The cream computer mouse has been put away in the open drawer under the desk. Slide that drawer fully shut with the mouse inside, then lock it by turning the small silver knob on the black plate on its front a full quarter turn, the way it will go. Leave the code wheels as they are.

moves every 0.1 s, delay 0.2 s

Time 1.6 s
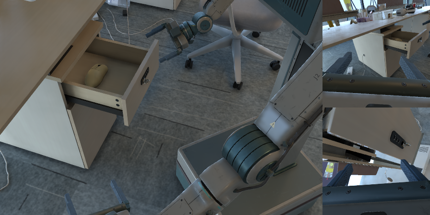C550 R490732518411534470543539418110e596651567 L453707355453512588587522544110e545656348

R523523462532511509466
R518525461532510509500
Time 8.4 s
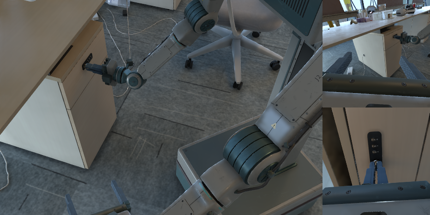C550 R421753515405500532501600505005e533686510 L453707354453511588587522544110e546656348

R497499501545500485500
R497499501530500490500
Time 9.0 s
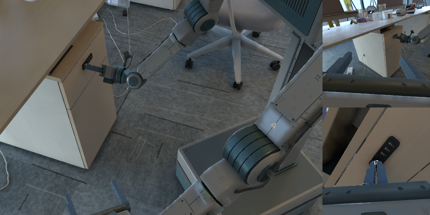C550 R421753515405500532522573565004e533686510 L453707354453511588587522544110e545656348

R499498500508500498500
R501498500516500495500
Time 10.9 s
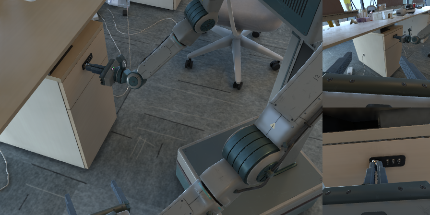C550 R422753515405500533533499595004e534686510 L453708354453511588587522544110e546656348

R501497499503500500519
R501497499504500499524
R502497499
R503497499503500500535
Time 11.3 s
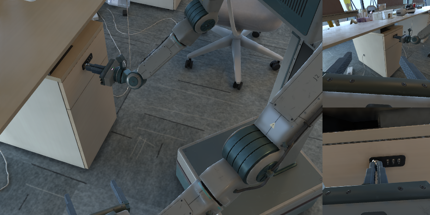C550 R422753515405500533533499595004e534686510 L453707355453512588587522544110e546656348

R508497497
R515498496501500500532
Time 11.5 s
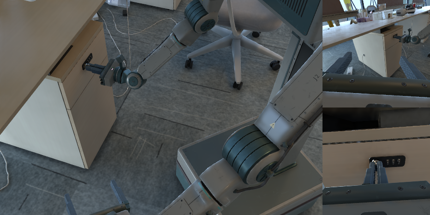C550 R422753515405500533533497594006e534686510 L453707355453512588587522544110e546656348

R527499491
R539499487501500500510
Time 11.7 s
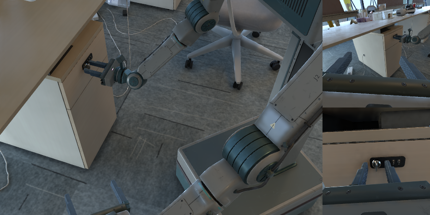C550 R422752515405500533533496594039e534686510 L453707354453511588587522544110e546656348

R550499483
R553498482
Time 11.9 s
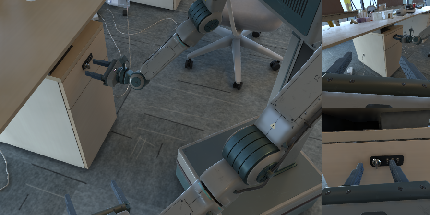C550 R426752514405500533533496594059e538687511 L453708354453511588587522544110e546656348

R547498484
R537498488
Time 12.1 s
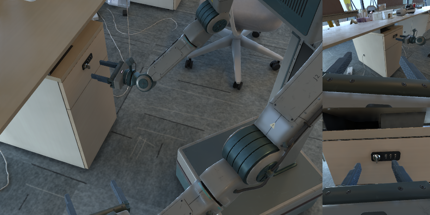C550 R433753511405500533533495594069e546688511 L453707354453511588587522544110e546656348

R522499493
hold
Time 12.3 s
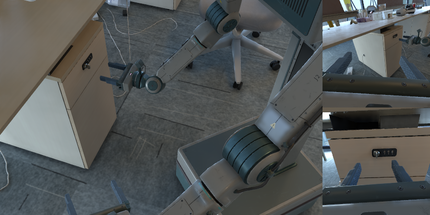C550 R442752508406500533533495594069e554688511 L453707354453511588587522544110e546656348

hold
hold
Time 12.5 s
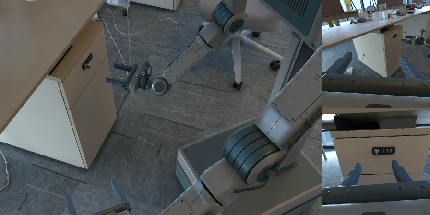C550 R447752506406500533533495594069e559688511 L453707354453511588587522544110e546656348

hold
hold
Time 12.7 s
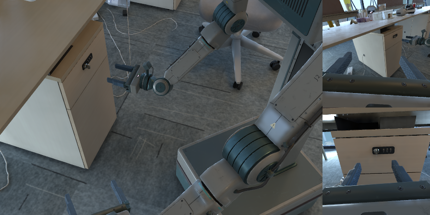C550 R448753506405499533533495594069e559688511 L453707354453511588587522544110e546656348

hold
hold
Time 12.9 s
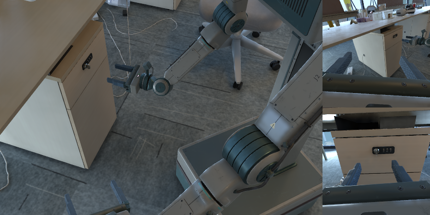C550 R448753506405499533533495594069e559688511 L453707354453511588587522544110e546656348

hold
hold
